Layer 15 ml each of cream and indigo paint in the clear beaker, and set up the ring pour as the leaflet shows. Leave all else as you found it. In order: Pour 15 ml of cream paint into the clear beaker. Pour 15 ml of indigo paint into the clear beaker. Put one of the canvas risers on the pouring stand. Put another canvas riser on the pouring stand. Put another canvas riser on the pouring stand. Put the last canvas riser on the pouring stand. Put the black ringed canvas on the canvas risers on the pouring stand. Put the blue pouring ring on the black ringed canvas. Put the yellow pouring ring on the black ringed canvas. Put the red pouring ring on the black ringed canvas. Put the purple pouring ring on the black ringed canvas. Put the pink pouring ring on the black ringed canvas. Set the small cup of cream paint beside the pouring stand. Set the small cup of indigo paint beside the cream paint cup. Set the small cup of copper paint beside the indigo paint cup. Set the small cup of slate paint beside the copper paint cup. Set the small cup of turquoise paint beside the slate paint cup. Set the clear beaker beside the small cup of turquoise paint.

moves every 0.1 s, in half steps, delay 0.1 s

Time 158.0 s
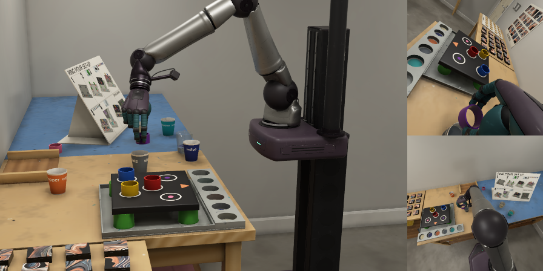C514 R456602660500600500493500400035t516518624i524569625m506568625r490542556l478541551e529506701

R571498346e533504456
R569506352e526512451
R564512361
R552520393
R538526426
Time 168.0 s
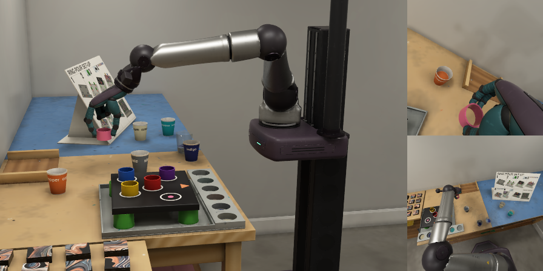C514 R431594646499600501400499507035t515521624i524571626m506571625r490542556l478542551e546533657

R598478373e571528474
R599480371e564532476
R599484371e555534479
R599490371e546536481
R599496371e538540480
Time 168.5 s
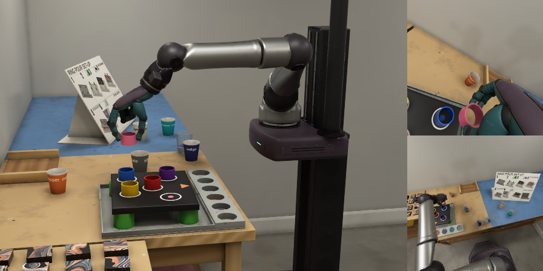C514 R450591620499600501400499507035t515521624i524571626m506571625r490542556l478542551e562539652

R598506373e527544479
R595522375498500499500e520550477
R587546387
R573568407
R551576436
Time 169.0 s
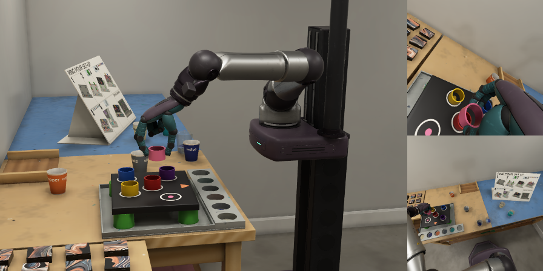C514 R472593590499600501400499507035t515521624i524571626m506571625r490542556l478542551e569549647

R527568467
R512546489
R504524499
hold
hold
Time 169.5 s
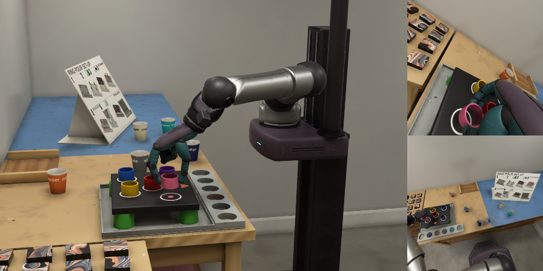C514 R479606581500600500400500507035t515521624i524571626m506571625r490542556l478542551e570556645

hold
R501508504498500499500
R502518507496500501500
R504526508496500501500
R503526505496500501500
